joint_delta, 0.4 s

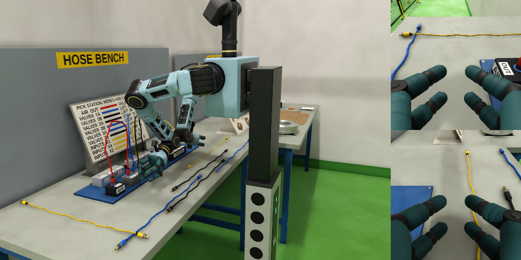R joints 76 11 -135 96 74 -112 -82, 323 -259 82, 2 -92 -40, -100 -2 0, 20, tips 19 -18 131, 19 18 131, -19 18 131, -19 -18 131. L joints 82 4 -143 97 83 -105 -80, 321 261 83, 3 92 -39, 100 -3 0, 20, tips 19 18 131, 19 -18 131, -19 -18 131, -19 18 131. Torso joints 835. Base. Camera -376 1221 574, 42 -87 -25, -90 -43 -2

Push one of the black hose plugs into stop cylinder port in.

R500500501511503494514500t500500500i500500500m500500500r500499500 L501504499516499500515501t500500500i500500500m500500500r500500500 B471513500
